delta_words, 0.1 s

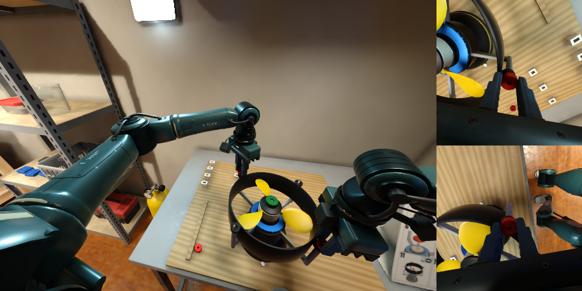R 237 357 157, -1 100 2, -21 2 -98, 22. L 83 358 396, 1 100 -2, -49 2 87, 23. Base. Camera 583, 0 54 84, 100 0 0

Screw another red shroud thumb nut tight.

R right 0 tipaway 0 close 8 L right 0 cw 2 close 9
